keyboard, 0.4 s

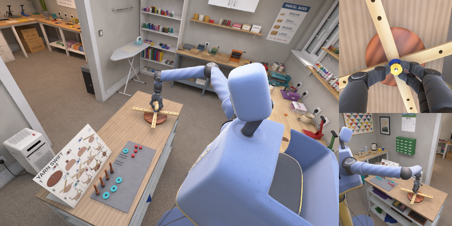R -7 981 1187, 0 100 0, 91 0 -42, 18, tips 0 -22 176, 15 21 177, -15 17 177. Base. Camera 1093, 8 65 76, 99 -13 0

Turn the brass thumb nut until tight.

> a1 w2 i1 e42 x15
